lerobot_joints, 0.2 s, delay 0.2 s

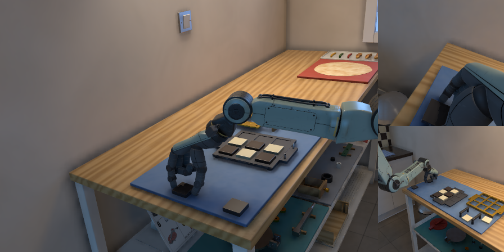R joints -19 14 84 4 -57 24, 654 253 31, 0 33 -94, 100 2 0, 33, tips 20 19 149, 19 92 150, 8 52 89, -13 49 79. Torso joints 781. Camera 101 884 559, 58 -71 -39, -79 -60 -9
{"j1.pos": -19.1, "j2.pos": 14.2, "j3.pos": 83.8, "j4.pos": 4.4, "j5.pos": -57.0, "j6.pos": 23.6, "grip.pos": 29, "thumb_x.pos": 20.2, "thumb_y.pos": 19.5, "thumb_z.pos": 148.5, "index_x.pos": 19.4, "index_y.pos": 91.6, "index_z.pos": 150.2, "middle_x.pos": 7.9, "middle_y.pos": 52.4, "middle_z.pos": 89.3, "ring_x.pos": -13.2, "ring_y.pos": 48.7, "ring_z.pos": 79.5, "t1.pos": 781.0}

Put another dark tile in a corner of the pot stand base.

{"j1.pos": -19.2, "j2.pos": 14.0, "j3.pos": 83.4, "j4.pos": 4.1, "j5.pos": -56.3, "j6.pos": 23.7, "grip.pos": 11, "thumb_x.pos": 20.3, "thumb_y.pos": 28.5, "thumb_z.pos": 147.9, "index_x.pos": 20.4, "index_y.pos": 79.6, "index_z.pos": 148.5, "middle_x.pos": 7.9, "middle_y.pos": 52.3, "middle_z.pos": 85.2, "ring_x.pos": -13.2, "ring_y.pos": 48.7, "ring_z.pos": 76.5, "t1.pos": 780.8}
